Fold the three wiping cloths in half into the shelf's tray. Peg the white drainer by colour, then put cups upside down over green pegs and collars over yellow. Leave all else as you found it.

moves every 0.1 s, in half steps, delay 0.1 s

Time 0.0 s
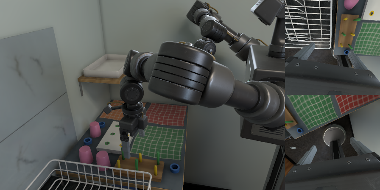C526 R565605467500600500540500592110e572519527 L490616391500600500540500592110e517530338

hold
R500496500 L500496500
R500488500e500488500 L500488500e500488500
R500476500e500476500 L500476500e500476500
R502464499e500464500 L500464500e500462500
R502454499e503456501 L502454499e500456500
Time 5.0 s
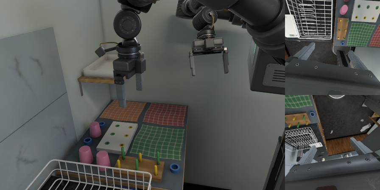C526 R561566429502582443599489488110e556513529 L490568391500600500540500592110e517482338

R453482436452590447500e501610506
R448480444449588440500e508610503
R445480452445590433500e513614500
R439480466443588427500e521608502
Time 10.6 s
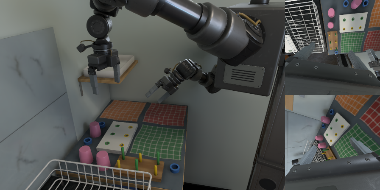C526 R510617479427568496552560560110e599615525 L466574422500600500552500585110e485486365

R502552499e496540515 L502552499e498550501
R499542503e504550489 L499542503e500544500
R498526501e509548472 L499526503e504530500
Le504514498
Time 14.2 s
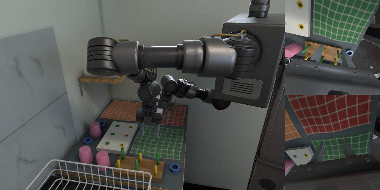C526 R523656495486599503596515477055e603629502 L505641436500600500597500477055e471537396

R502508499499500498497e494506525 L508522503500500500497
R501502502500500500500e493502534
Re493496532
Re492494530
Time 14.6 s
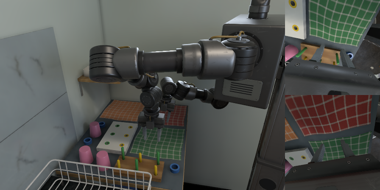C526 R523658495488599503597513477052e602630505 L507645436500600500597500477052e471543399

R501502497e489494525 L502506499
R500512496500500496500e489496509 L505530502
R500522491498500490500e489498490 L509556505
R500530487496500486500 L510574507
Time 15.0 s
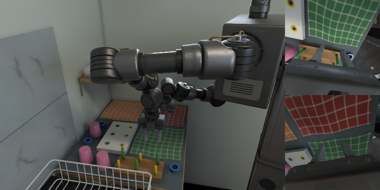C526 R523660494489599503597511477052e600629510 L507649436500600499597500477052e471545399

R500528485497500488500 L510572507
R500526487498500490500 L509566505
R501522488499500492500 L506554504
R502518495499500494500e491496495 L505540502
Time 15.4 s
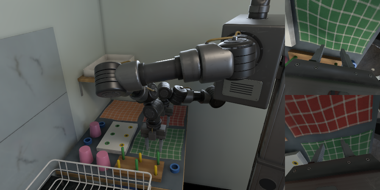C526 R523665491497600500597503477052e598628506 L509663438500600499597500477052e473557402

R501516497498500496500e493496499 L503530503e506530495
R499514498e496498500 L501520502e507528490
R499514498e499500498 L500514500e505524487
L500508500
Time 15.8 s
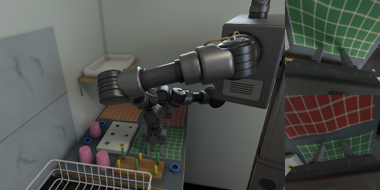C526 R523668491500600500597500477052e597628505 L509668438500600499597500477052e474564401

hold
hold
hold
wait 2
R501500502
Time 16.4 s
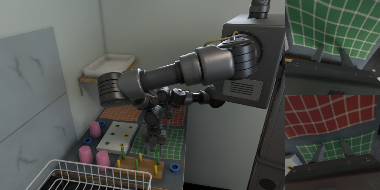C526 R523669491500600500597500477052e597628505 L509669438500600500597500477052e475565400

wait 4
R500504500
R500506500 L500502500
R500506500 L500504500
R500508500
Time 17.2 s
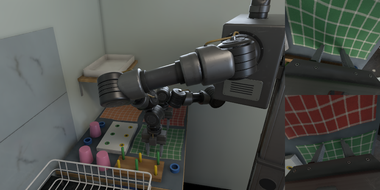C526 R523669491500600500597500477052e597628505 L509669438500600500597500477052e475565400

R500506500
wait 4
R500504500500500500494 L500506500500500500494
hold
L500504500
R500506500
